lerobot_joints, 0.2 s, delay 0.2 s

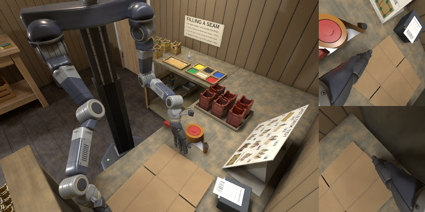R joints -9 48 53 41 -12 -72 30, 621 -181 86, -8 77 -63, 58 -47 -66, 28, tips 55 104 74, 26 141 100, 5 153 102, -18 145 98, -40 123 85. L joints 35 1 -34 91 19 -62 100, 503 134 100, 50 -75 -43, -18 -57 80, 29, tips 55 -104 75, 27 -141 100, 5 -154 102, -18 -145 98, -40 -121 88. Torso joints 743. Base. Camera 925 -156 862, -65 34 -67, 49 87 -3
{"right_j1.pos": -8.6, "right_j2.pos": 48.3, "right_j3.pos": 53.3, "right_j4.pos": 40.7, "right_j5.pos": -11.7, "right_j6.pos": -71.8, "right_j7.pos": 29.7, "right_grip.pos": 29, "right_thumb_x.pos": 55.0, "right_thumb_y.pos": 103.8, "right_thumb_z.pos": 74.2, "right_index_x.pos": 26.2, "right_index_y.pos": 140.8, "right_index_z.pos": 100.5, "right_middle_x.pos": 4.7, "right_middle_y.pos": 153.5, "right_middle_z.pos": 101.9, "right_ring_x.pos": -17.5, "right_ring_y.pos": 144.9, "right_ring_z.pos": 97.6, "right_little_x.pos": -39.7, "right_little_y.pos": 122.6, "right_little_z.pos": 85.5, "left_j1.pos": 35.2, "left_j2.pos": 1.2, "left_j3.pos": -33.8, "left_j4.pos": 91.1, "left_j5.pos": 18.6, "left_j6.pos": -61.9, "left_j7.pos": 99.8, "left_grip.pos": 30, "left_thumb_x.pos": 55.5, "left_thumb_y.pos": -103.6, "left_thumb_z.pos": 74.8, "left_index_x.pos": 26.6, "left_index_y.pos": -140.7, "left_index_z.pos": 100.5, "left_middle_x.pos": 4.8, "left_middle_y.pos": -153.7, "left_middle_z.pos": 101.7, "left_ring_x.pos": -17.8, "left_ring_y.pos": -144.7, "left_ring_z.pos": 98.0, "left_little_x.pos": -39.8, "left_little_y.pos": -121.1, "left_little_z.pos": 87.5, "t1.pos": 743.4, "forward.pos": 0.0, "left.pos": 0.0, "turn_left.pos": 0.0}

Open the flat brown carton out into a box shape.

{"right_j1.pos": -7.8, "right_j2.pos": 48.3, "right_j3.pos": 53.2, "right_j4.pos": 39.0, "right_j5.pos": -11.7, "right_j6.pos": -70.4, "right_j7.pos": 29.5, "right_grip.pos": 29, "right_thumb_x.pos": 54.8, "right_thumb_y.pos": 103.9, "right_thumb_z.pos": 74.4, "right_index_x.pos": 26.9, "right_index_y.pos": 143.2, "right_index_z.pos": 97.2, "right_middle_x.pos": 4.8, "right_middle_y.pos": 153.5, "right_middle_z.pos": 102.0, "right_ring_x.pos": -17.7, "right_ring_y.pos": 144.2, "right_ring_z.pos": 97.9, "right_little_x.pos": -39.9, "right_little_y.pos": 123.4, "right_little_z.pos": 84.6, "left_j1.pos": 35.0, "left_j2.pos": 1.1, "left_j3.pos": -33.8, "left_j4.pos": 90.1, "left_j5.pos": 18.7, "left_j6.pos": -60.9, "left_j7.pos": 99.6, "left_grip.pos": 30, "left_thumb_x.pos": 55.5, "left_thumb_y.pos": -103.6, "left_thumb_z.pos": 74.7, "left_index_x.pos": 26.8, "left_index_y.pos": -143.4, "left_index_z.pos": 96.7, "left_middle_x.pos": 4.4, "left_middle_y.pos": -153.1, "left_middle_z.pos": 102.1, "left_ring_x.pos": -17.9, "left_ring_y.pos": -144.8, "left_ring_z.pos": 97.8, "left_little_x.pos": -39.6, "left_little_y.pos": -123.0, "left_little_z.pos": 85.1, "t1.pos": 743.4, "forward.pos": 0.0, "left.pos": 0.0, "turn_left.pos": 0.0}
